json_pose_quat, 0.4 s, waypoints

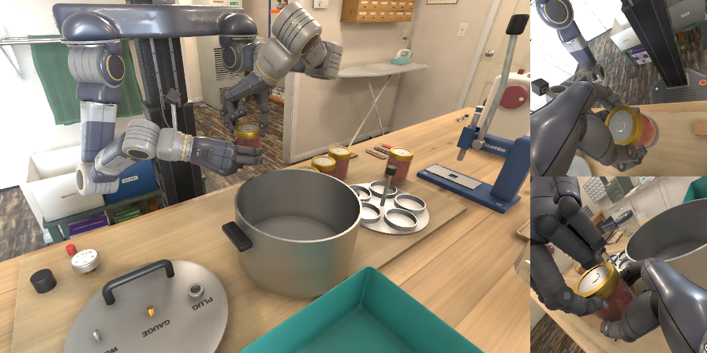R 424 33 160, -23 91 -34, 97 24 0, 58, tips 16 9 125, 24 82 125, 6 82 125, -10 43 56, -22 42 51. L 424 33 216, 0 0 -100, 86 51 0, 57, tips 15 -10 124, 24 -83 125, 7 -82 126, -10 -43 56, -22 -42 51. Base. Camera 966 -279 450, -72 48 -50, 55 83 0
{"right": {"position": [0.424, 0.033, 0.160], "rotation": [0.453, -0.505, -0.645, -0.352], "gripper": 0.058, "thumb": [0.016, 0.009, 0.125], "index": [0.024, 0.082, 0.125], "middle": [0.006, 0.082, 0.125], "ring": [-0.010, 0.043, 0.056], "little": [-0.022, 0.042, 0.051]}, "left": {"position": [0.424, 0.033, 0.216], "rotation": [0.002, -0.497, -0.868, 0.001], "gripper": 0.057, "thumb": [0.015, -0.010, 0.124], "index": [0.024, -0.083, 0.125], "middle": [0.007, -0.082, 0.126], "ring": [-0.010, -0.043, 0.056], "little": [-0.022, -0.042, 0.051]}, "base": [0.000, 0.000, 0.000]}

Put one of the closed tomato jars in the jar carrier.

{"right": {"position": [0.424, 0.026, 0.163], "rotation": [0.456, -0.497, -0.652, -0.346], "gripper": 0.067, "thumb": [0.016, 0.004, 0.125], "index": [0.024, 0.088, 0.125], "middle": [0.006, 0.087, 0.125], "little": [-0.021, 0.042, 0.051]}, "left": {"position": [0.424, 0.034, 0.216], "rotation": [0.002, -0.487, -0.874, 0.000], "gripper": 0.043, "thumb": [0.011, -0.030, 0.122], "index": [0.024, -0.071, 0.124], "middle": [0.007, -0.071, 0.124], "ring": [-0.011, -0.044, 0.055]}}
